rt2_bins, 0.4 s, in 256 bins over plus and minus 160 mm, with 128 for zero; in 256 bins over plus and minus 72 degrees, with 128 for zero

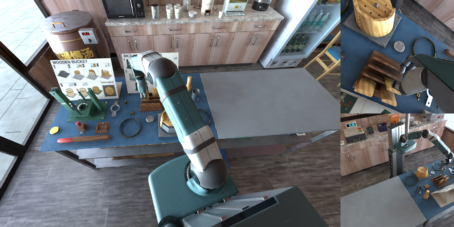R 691 82 158, 52 -30 -80, -70 39 -60, 12, tips 18 51 120, 23 76 98, 4 79 103. Base. Head -19 56. Camera 7 149 835, 53 -19 -83, -33 -94 0

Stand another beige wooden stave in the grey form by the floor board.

0 159 136 105 128 128 149 223 128 128 128 128 128 128 128 128 128 128 128 128 128 128
